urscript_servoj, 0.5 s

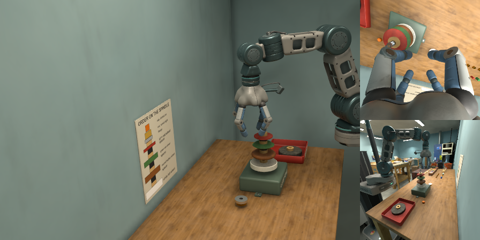R joints -13 -21 13 88 0 80 -31, 533 254 252, 0 0 -100, 42 91 0, 58, tips 0 -38 157, 39 0 157, 0 39 157, -39 0 157. Torso joints 590. Base. Camera 217 1485 724, 41 -86 -32, -91 -41 -8
servoj([-0.2328, -0.3748, 0.2183, 1.5327, 0.0050, 1.3949, -0.5352])
rq_move(163)
set_thumb([0.000, -0.038, 0.157])
set_index([0.039, 0.000, 0.157])
set_middle([0.000, 0.039, 0.157])
set_ring([-0.039, 0.000, 0.157])
set_torso([0.590])
set_base([0.000, 0.000, 0.0000])

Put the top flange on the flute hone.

servoj([-0.3035, -0.3809, 0.4742, 1.5496, -0.0005, 1.1150, -0.4535])
set_base([0.000, 0.000, 0.0001])
